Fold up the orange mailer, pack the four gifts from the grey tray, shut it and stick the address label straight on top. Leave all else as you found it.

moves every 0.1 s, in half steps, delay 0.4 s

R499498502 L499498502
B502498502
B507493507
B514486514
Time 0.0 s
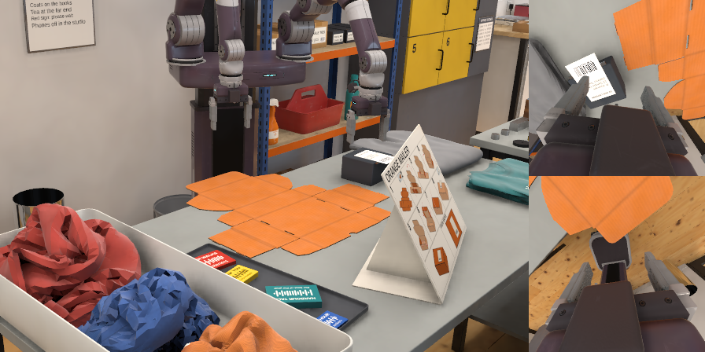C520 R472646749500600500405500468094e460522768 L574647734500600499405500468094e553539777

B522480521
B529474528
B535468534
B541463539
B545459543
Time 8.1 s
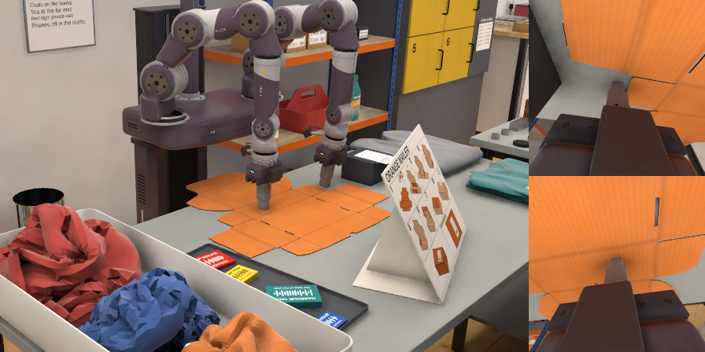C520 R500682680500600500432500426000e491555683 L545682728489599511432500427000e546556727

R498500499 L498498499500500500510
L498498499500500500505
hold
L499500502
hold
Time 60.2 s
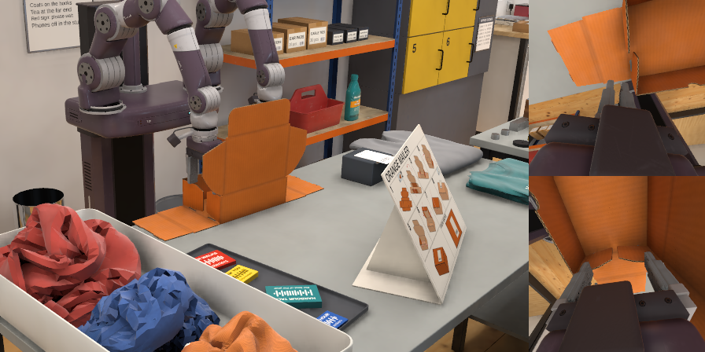C520 R461664668501600499569499428093e430547690 L506657723499600499414499450013e483542752

L573548546501498498500
L564554539
L545556527
L523554513
L506544502
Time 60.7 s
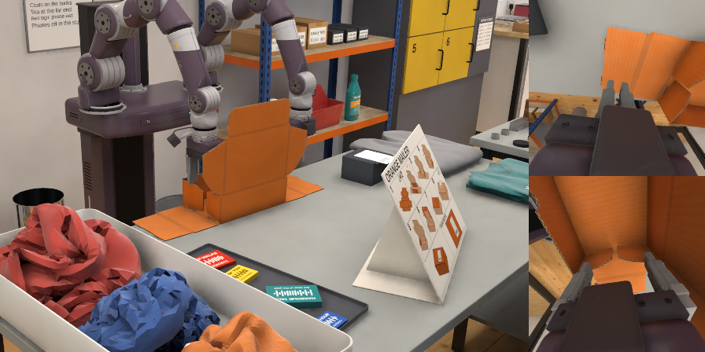C520 R461664668501600499569499428093e430547690 L526666734499600499427499431013e497549756

L497528498
L492516494
L493508492
L495506494
L494504495
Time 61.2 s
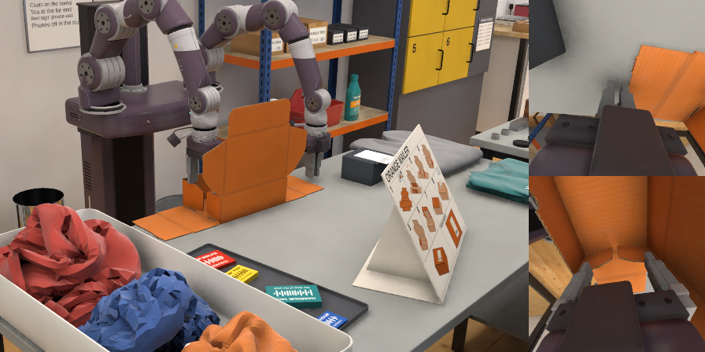C520 R461664668501600499569499428093e430547690 L536680740499600500428499431013e507562757

L492502494
L490502493
L490502493
hold
hold
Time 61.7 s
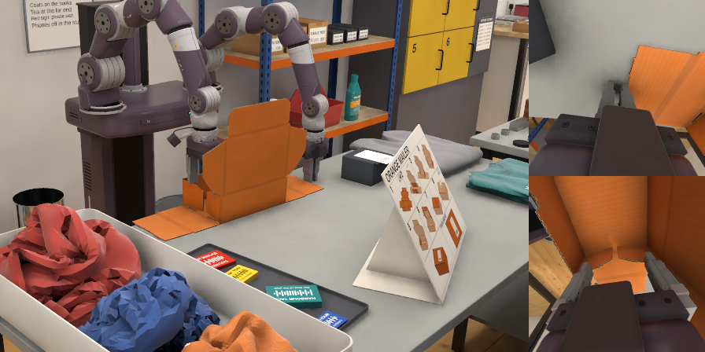C520 R461664668501600499569499428093e430547690 L535682739500600500428500431012e507563755

L493500492
L496496492499502502500
L496490492
L495482494
L492478494494500508500
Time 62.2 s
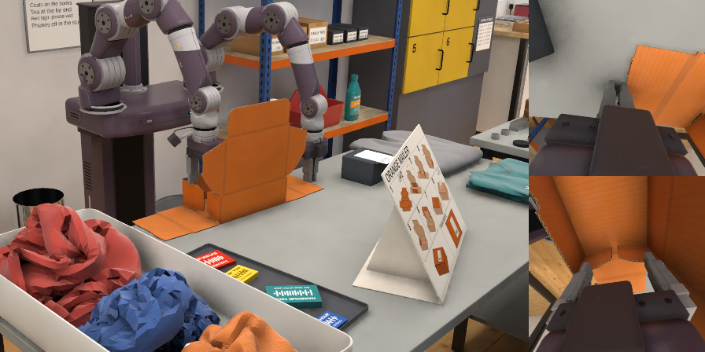C520 R461664668500600499569499427093e430547690 L535682739501600500428500431010e507563755

L490474493486500515500
L487470490481500521500
L483466487479500524500
L481462483484500518500
L479462481490500510500
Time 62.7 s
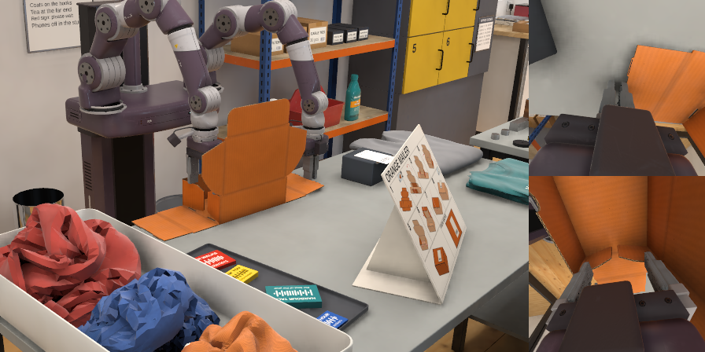C520 R461664668500600499569499427093e430547690 L535678738497600497427496432010e506560757

L474468478498500503500
L471476475504500498500
L468484473509500492500
L466492469514502485500
L464500468518502483500
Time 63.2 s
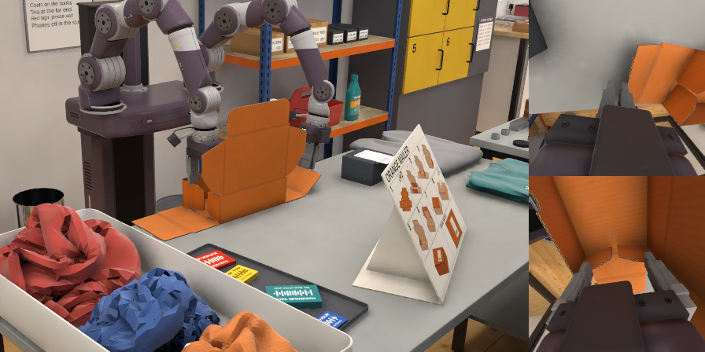C520 R461664668500600499569499427093e430547690 L532670735485598485429479433012e506556761

L466508472517500485500
L477512480510500490500
hold
hold
L498500499
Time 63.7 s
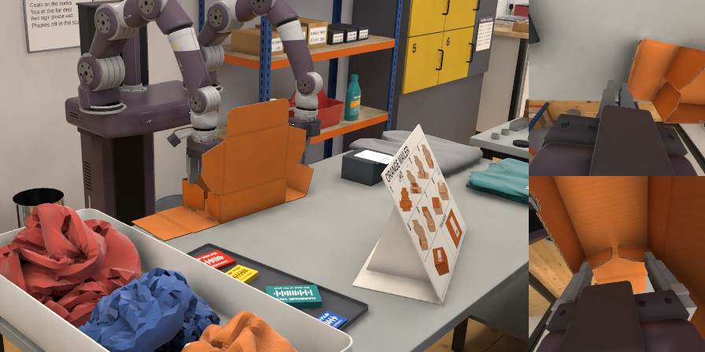C520 R461664668500600499569499427093e430547690 L524665728496600496427494431012e495550753

L497502498500502500524
L495508496501502498500
L494518495502500497500
L497530498
L502540501
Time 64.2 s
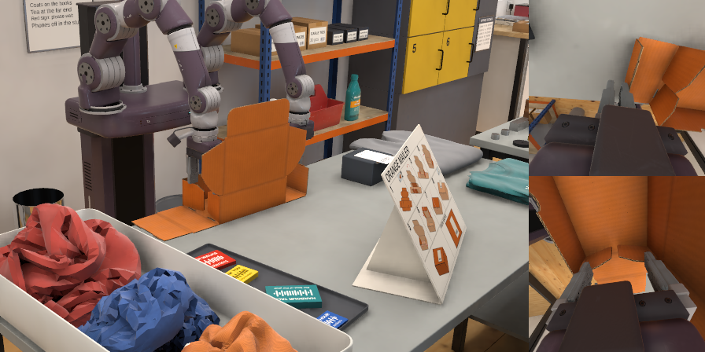C520 R461664668501600499569499427093e430547690 L522666727499600499427498431014e494550751

L505540504
L502530504
L498510499
L494490495
L492474491
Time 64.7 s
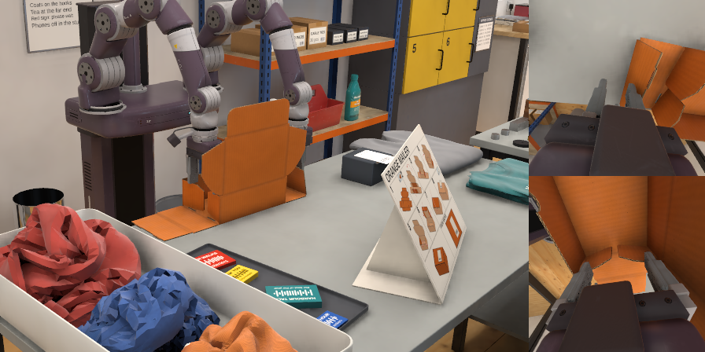C520 R461664668501600499569499427093e430547690 L522673727500600500427500432036e497556749

L487464487
L481458483
L474456478
L468458470
L463462466
